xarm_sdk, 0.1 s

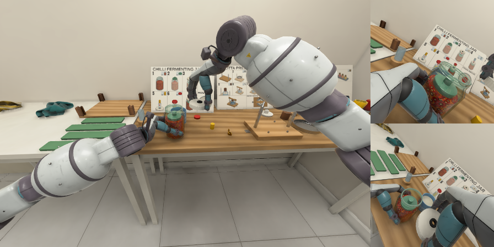R 761 87 181, 0 0 -100, 71 71 0, 80, tips 21 6 153, 30 107 154, 6 107 154. L 738 200 46, 61 -64 -47, -72 -69 0, 89, tips 22 -2 155, 30 -111 155, 6 -112 155. Camera 267 22 382, 82 21 -53, 25 -97 0
right.set_servo_cartesian([760.8, 86.8, 181.2, -179.8, 0.2, 135.1])
right.set_gripper_position(571)
right.move_thumb(21.4, 6.4, 153.3)
right.move_index(30.1, 106.8, 154.3)
right.move_middle(5.7, 106.8, 154.2)
left.set_servo_cartesian([738.1, 200.3, 46.2, 179.9, -62.0, -46.1])
left.set_gripper_position(638)
left.move_thumb(21.9, -1.6, 155.5)
left.move_index(29.8, -110.9, 155.0)
left.move_middle(5.8, -111.6, 154.7)

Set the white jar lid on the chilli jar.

right.set_servo_cartesian([755.5, 123.7, 209.2, -179.8, 0.2, 142.6])
right.set_gripper_position(464)
right.move_thumb(23.5, 44.5, 148.5)
right.move_index(29.2, 81.5, 151.5)
right.move_middle(6.5, 92.5, 152.2)
left.set_servo_cartesian([737.8, 200.3, 46.3, 179.5, -62.0, -46.0])
left.set_gripper_position(533)
left.move_thumb(22.7, -31.8, 156.9)
left.move_index(29.6, -86.3, 154.0)
left.move_middle(5.8, -98.0, 153.5)
